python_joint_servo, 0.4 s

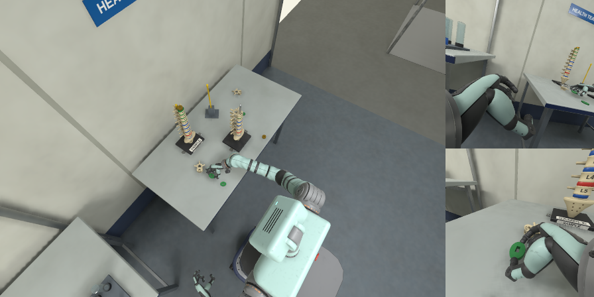R joints 33 28 -12 81 79 -58 29, 590 -163 724, -4 66 -75, 100 9 2, 20, tips 14 16 91, 15 61 91, 5 37 55. L joints -32 11 18 122 120 -55 -8, 296 269 764, 37 -85 -39, -93 -31 -20, 34, tips 13 -7 93, 13 -72 93, 5 -37 62. Torso joints 179. Base. Camera 200 171 2056, 30 -35 -89, -81 -59 -4
right.servo_j([0.568, 0.494, -0.204, 1.409, 1.384, -1.015, 0.506])
right.gripper.move(0.020)
right.move_thumb(0.014, 0.016, 0.091)
right.move_index(0.015, 0.061, 0.091)
right.move_middle(0.005, 0.037, 0.055)
left.servo_j([-0.555, 0.199, 0.306, 2.127, 2.094, -0.952, -0.140])
left.gripper.move(0.034)
left.move_thumb(0.013, -0.007, 0.093)
left.move_index(0.013, -0.072, 0.093)
left.move_middle(0.005, -0.037, 0.062)
torso.move(0.179)
base.move(0.000, 0.000, 0.000)

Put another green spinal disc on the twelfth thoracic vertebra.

right.servo_j([0.452, 0.477, -0.047, 1.832, 0.909, -1.113, 1.069])
right.gripper.move(0.006)
right.move_thumb(0.014, 0.022, 0.089)
right.move_index(0.015, 0.054, 0.089)
right.move_middle(0.005, 0.038, 0.053)
left.servo_j([-0.554, 0.199, 0.305, 2.125, 2.093, -0.952, -0.140])
left.move_thumb(0.014, -0.007, 0.093)
left.move_middle(0.005, -0.036, 0.062)
